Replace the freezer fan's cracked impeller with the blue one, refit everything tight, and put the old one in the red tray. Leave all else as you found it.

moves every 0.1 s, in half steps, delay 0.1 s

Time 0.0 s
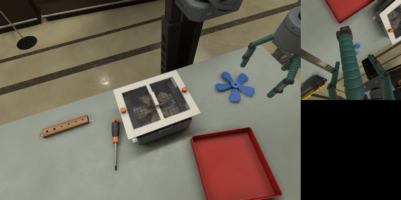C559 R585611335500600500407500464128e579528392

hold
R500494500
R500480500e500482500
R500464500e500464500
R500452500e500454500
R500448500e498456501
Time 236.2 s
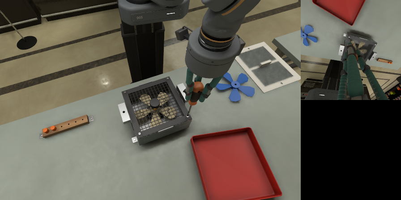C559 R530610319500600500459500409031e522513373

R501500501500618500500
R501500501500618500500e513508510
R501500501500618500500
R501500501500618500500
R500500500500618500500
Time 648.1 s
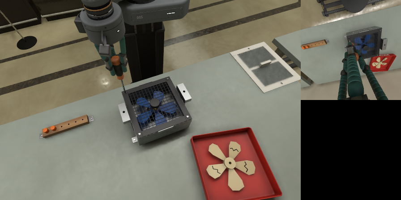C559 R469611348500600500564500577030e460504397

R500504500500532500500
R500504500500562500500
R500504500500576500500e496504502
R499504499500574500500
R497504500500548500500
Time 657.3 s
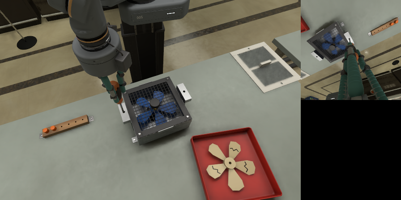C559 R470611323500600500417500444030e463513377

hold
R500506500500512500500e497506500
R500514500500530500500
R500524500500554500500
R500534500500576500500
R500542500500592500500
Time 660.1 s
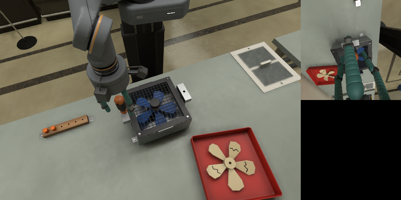C559 R470630323500600500424500565079e463521369

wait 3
R500500500500500494500
R500500497498500487500
R498500496495500476500
R498502493494500466500
R498502493493500458500
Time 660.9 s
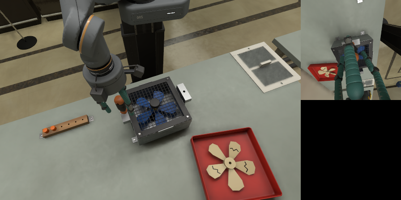C559 R470630323512599498424510565080e457521371

R498500490492500454500
R500500492492500454500
R500500494490500455500
R501500496490502455500
R500498497492502454500
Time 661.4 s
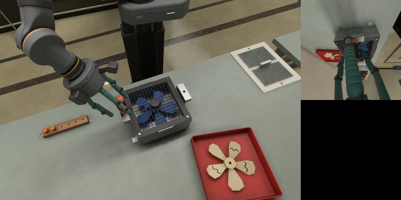C559 R470631321550586491435543562080e440530371

R500498497492500454500
R500498497492500454500
R500498500492500454500
R499498501490502455500
R499498501490502455500
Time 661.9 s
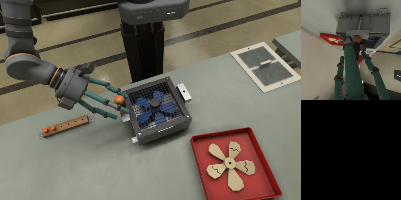C559 R470630320581558486460571558080e425547368

R499498501492500456500e459592494
R500498500492500456500
R499498501492500456500
R499496504492500456500
R499498507493500461500
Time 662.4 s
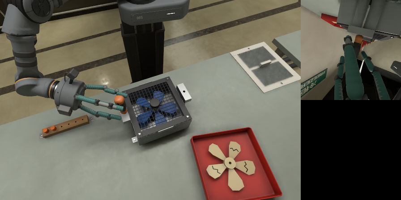C559 R469630321596520483492585552080e416572366

R499498504495502470500
R500498503498502482500
R501498501500500492500
hold
hold
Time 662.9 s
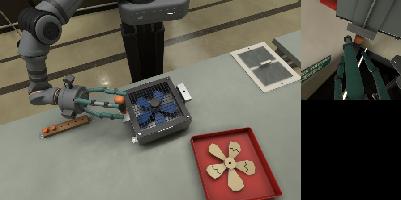C559 R469629322598500482509587549079e415582366

R500500500500500500460
R500500500500500500460
R500500500500500500460
R500500500500500500460
R500500500500500500461
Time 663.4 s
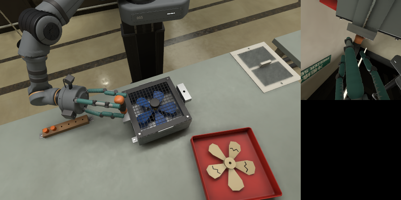C559 R469629322598500482509587549060e415582366

hold
hold
hold
hold
hold
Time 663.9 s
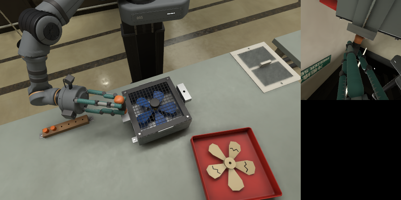C559 R469629322598500482509586549041e415582366

hold
hold
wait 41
R500496500
R500492500
R500480500
